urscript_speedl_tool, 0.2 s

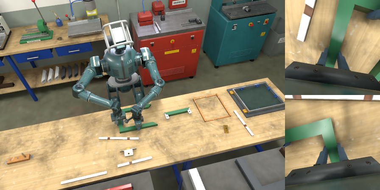R -249 1333 938, 1 100 -1, -98 0 -20, 30. L -105 1334 901, 1 100 0, -21 0 98, 30. Base. Camera 2250, -4 73 68, 100 5 0

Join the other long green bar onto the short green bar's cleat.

speedl(in_tool([0.000, 0.000, 0.000, 0.00, 0.00, 0.00]), a=5) # right
rq_move(254) # right
speedl(in_tool([-0.001, -0.001, 0.003, 0.01, 0.00, -0.02]), a=5) # left
rq_move(149) # left
set_base([0.000, 0.000, 0.00])
